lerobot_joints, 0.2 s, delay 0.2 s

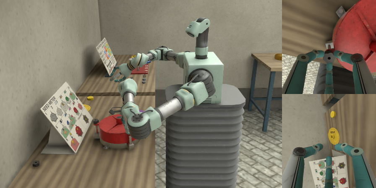R joints 81 66 -80 130 65 -100 -39, 557 -355 235, 79 -21 -58, -35 61 -71, 38, tips 0 -27 147, 23 14 146, -23 13 146. L joints 69 38 -67 124 132 -136 -90, 404 157 117, 0 0 -100, 73 -68 0, 29, tips 0 23 146, 19 -11 146, -20 -10 147. Torso joints 375. Base. Camera 256 1487 844, 6 -93 -37, -100 -5 -3
{"right_j1.pos": 81.0, "right_j2.pos": 66.0, "right_j3.pos": -80.2, "right_j4.pos": 129.9, "right_j5.pos": 64.7, "right_j6.pos": -99.6, "right_j7.pos": -38.8, "right_grip.pos": 27, "right_thumb_x.pos": 0.0, "right_thumb_y.pos": -27.2, "right_thumb_z.pos": 146.8, "right_index_x.pos": 23.0, "right_index_y.pos": 13.8, "right_index_z.pos": 146.3, "right_middle_x.pos": -22.9, "right_middle_y.pos": 13.4, "right_middle_z.pos": 146.5, "left_j1.pos": 68.7, "left_j2.pos": 37.6, "left_j3.pos": -67.2, "left_j4.pos": 123.7, "left_j5.pos": 131.9, "left_j6.pos": -136.1, "left_j7.pos": -90.4, "left_grip.pos": 20, "left_thumb_x.pos": 0.0, "left_thumb_y.pos": 23.1, "left_thumb_z.pos": 146.0, "left_index_x.pos": 19.1, "left_index_y.pos": -11.2, "left_index_z.pos": 146.1, "left_middle_x.pos": -19.9, "left_middle_y.pos": -10.0, "left_middle_z.pos": 146.6, "t1.pos": 375.0, "forward.pos": 0.0, "left.pos": 0.0, "turn_left.pos": 0.0}

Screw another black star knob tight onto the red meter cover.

{"right_j1.pos": 81.0, "right_j2.pos": 65.9, "right_j3.pos": -80.2, "right_j4.pos": 129.8, "right_j5.pos": 64.7, "right_j6.pos": -99.6, "right_j7.pos": -38.8, "right_grip.pos": 26, "right_thumb_x.pos": 0.0, "right_thumb_y.pos": -26.8, "right_thumb_z.pos": 146.0, "right_index_x.pos": 23.0, "right_index_y.pos": 14.0, "right_index_z.pos": 146.2, "right_middle_x.pos": -22.9, "right_middle_y.pos": 13.3, "right_middle_z.pos": 146.3, "left_j1.pos": 68.9, "left_j2.pos": 37.5, "left_j3.pos": -67.3, "left_j4.pos": 123.9, "left_j5.pos": 132.2, "left_j6.pos": -136.6, "left_j7.pos": -91.3, "left_grip.pos": 27, "left_thumb_x.pos": 0.0, "left_thumb_y.pos": 27.1, "left_thumb_z.pos": 146.1, "left_index_x.pos": 23.9, "left_index_y.pos": -13.8, "left_index_z.pos": 146.3, "left_middle_x.pos": -24.0, "left_middle_y.pos": -13.9, "left_middle_z.pos": 146.7, "t1.pos": 375.1, "forward.pos": 0.0, "left.pos": -0.1, "turn_left.pos": 0.0}
